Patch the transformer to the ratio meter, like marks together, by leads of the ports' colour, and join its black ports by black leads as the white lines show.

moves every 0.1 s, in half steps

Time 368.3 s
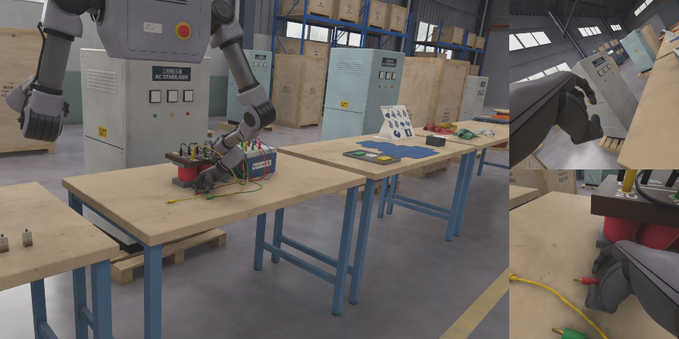C515 R451639655470587461436511576010t515529608i522564610m505543575r489540566l473538559e507545598 L318569642511580559493560420010t515471608i522436609m505456574r489460566l473463560e356553530

hold
R500502500
Rt500501500
hold
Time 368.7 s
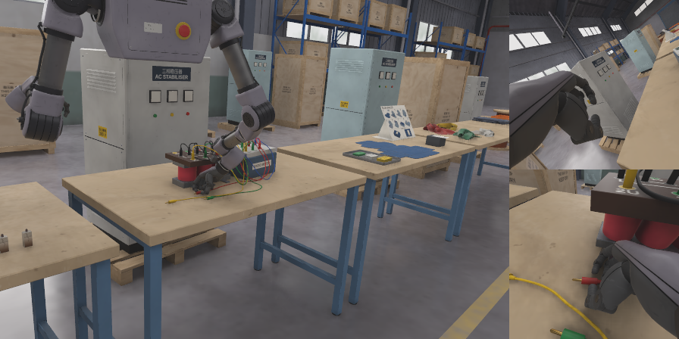C515 R451640655470587462436511576010t516529608i522563609m505543575r489540566l473538559e506545598 L318569642511580559493560420010t515471608i522436609m505456574r489460566l473463560e356553530

hold
hold
Ri500501501
hold
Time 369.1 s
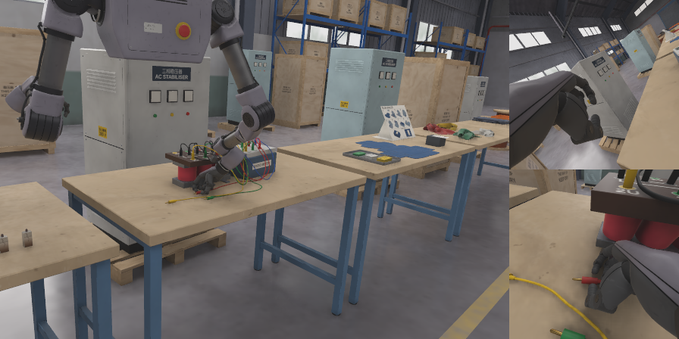C515 R451640655470587462436511576009t516529608i522563609m505543575r489540566l473538559e506545598 L318569642511580559493560420010t515471608i522436609m505456574r489460566l473463560e356553530

Rt500502500i500498501
Rt500504500i500496500
Rt500504500i500496500
Rt500504500i500495500
